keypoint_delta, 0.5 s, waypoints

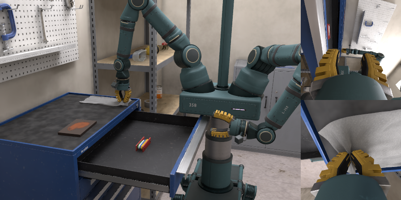R -147 481 1571, 0 100 0, -96 0 29, 1. L 256 445 1138, -94 -9 31, 9 -100 -3, 52. Camera 604, 0 29 96, 100 0 0

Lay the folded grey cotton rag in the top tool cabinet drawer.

R531374472506500499498500502 L500500500499505500500496500
